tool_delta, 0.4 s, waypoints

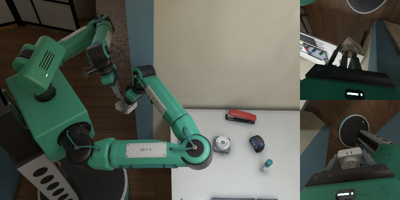R -94 1015 690, -32 94 -8, -54 -25 -80, 74. L -141 963 719, 33 90 -29, 4 29 96, 14. Camera 1214, 0 82 58, 100 1 0

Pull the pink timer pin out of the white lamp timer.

R500500500500500500490 L505502520500500500500
